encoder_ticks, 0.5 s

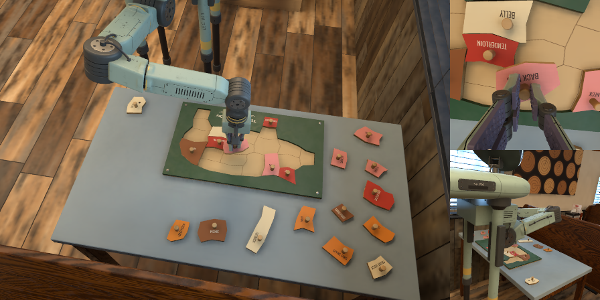R joints 10 106 -98 109 -77 78 90, 573 327 86, 0 0 -100, -10 100 0, 12. Torso joints 607. Base. Camera 1187 388 1069, -51 -8 -86, -16 99 0
2164,3255,934,3283,1169,2935,3074,12,607,0,0,2048

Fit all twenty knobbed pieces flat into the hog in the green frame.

2117,3255,905,3291,1162,2904,3294,8,607,0,0,2048
